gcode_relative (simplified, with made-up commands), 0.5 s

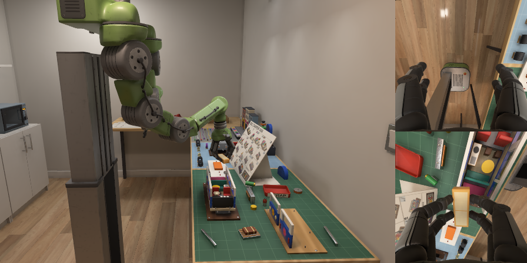R 431 197 983, 12 4 -99, -95 -29 -12, 27, tips 18 -21 146, 18 22 146, -18 21 146, -18 -21 146. L 68 548 1006, 0 0 -100, 100 1 0, 126, tips 18 74 147, 18 -74 147, -18 -74 147, -18 74 147. Base. Camera 265 -1012 1407, 3 97 -24, 100 -3 0

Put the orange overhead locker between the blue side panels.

T1 G91 G1 X0.0 Y-0.4 Z0.1 A0.0 B0.0 C0.0 S11.4
T2 G91 G1 X0.0 Y-0.4 Z0.2
M100 (base) -8.1 -34.2 0.0
